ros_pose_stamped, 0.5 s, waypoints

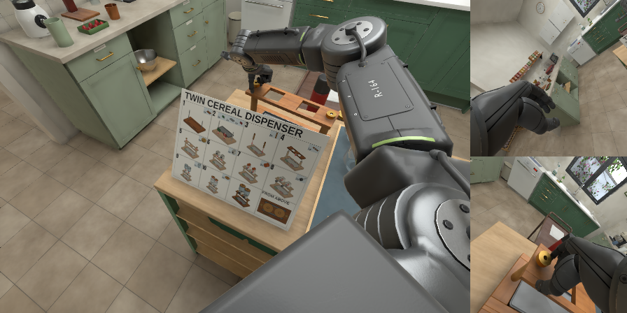R 635 -461 183, 0 0 -100, 33 -94 0, 24, tips 12 15 104, 12 68 105, 5 36 62, -8 34 55, -18 33 50. L 572 329 455, 36 -11 -93, -79 50 -36, 16, tips 13 -25 105, 20 -53 105, 5 -54 106, -8 -34 55, -18 -33 50. Base. Head -33 52. Camera 118 -41 633, 52 -33 -79, -54 -84 0
right_pose: {position: {x: 0.6347, y: -0.4611, z: 0.1827}, orientation: {x: 0.986, y: 0.168, z: 0.002, w: 0.001}}
right_gripper: {position: 0.0243}
right_thumb: {thumb_x: 0.0122, thumb_y: 0.0152, thumb_z: 0.1041}
right_index: {index_x: 0.0122, index_y: 0.0681, index_z: 0.1053}
right_middle: {middle_x: 0.0054, middle_y: 0.0362, middle_z: 0.0622}
right_ring: {ring_x: -0.0084, ring_y: 0.0336, ring_z: 0.0554}
right_little: {little_x: -0.0181, little_y: 0.0331, little_z: 0.0503}
left_pose: {position: {x: 0.5719, y: 0.3288, z: 0.4554}, orientation: {x: -0.483, y: 0.855, z: -0.138, w: 0.131}}
left_gripper: {position: 0.0162}
left_thumb: {thumb_x: 0.0129, thumb_y: -0.0247, thumb_z: 0.1046}
left_index: {index_x: 0.0197, index_y: -0.0532, index_z: 0.1053}
left_middle: {middle_x: 0.0053, middle_y: -0.0538, middle_z: 0.1056}
left_ring: {ring_x: -0.0079, ring_y: -0.0340, ring_z: 0.0553}
left_little: {little_x: -0.0177, little_y: -0.0330, little_z: 0.0501}
base: {forward: 0.0000, left: 0.0000, turn_left: 0.000}
head: {pan: -0.567, tilt: 0.908}

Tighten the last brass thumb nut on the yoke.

right_pose: {position: {x: 0.6303, y: -0.4409, z: 0.1832}, orientation: {x: 0.986, y: 0.168, z: 0.001, w: -0.001}}
right_gripper: {position: 0.0194}
right_thumb: {thumb_x: 0.0123, thumb_y: 0.0152, thumb_z: 0.1041}
right_index: {index_x: 0.0129, index_y: 0.0579, index_z: 0.1045}
right_middle: {middle_x: 0.0054, middle_y: 0.0362, middle_z: 0.0623}
right_ring: {ring_x: -0.0084, ring_y: 0.0336, ring_z: 0.0553}
right_little: {little_x: -0.0180, little_y: 0.0332, little_z: 0.0501}
left_pose: {position: {x: 0.5719, y: 0.3294, z: 0.4554}, orientation: {x: -0.483, y: 0.855, z: -0.138, w: 0.131}}
left_gripper: {position: 0.0167}
left_thumb: {thumb_x: 0.0129, thumb_y: -0.0245, thumb_z: 0.1046}
left_index: {index_x: 0.0202, index_y: -0.0529, index_z: 0.1053}
left_middle: {middle_x: 0.0052, middle_y: -0.0535, middle_z: 0.1055}
left_ring: {ring_x: -0.0079, ring_y: -0.0340, ring_z: 0.0554}
left_little: {little_x: -0.0175, little_y: -0.0331, little_z: 0.0502}
base: {forward: 0.0000, left: 0.0001, turn_left: 0.001}
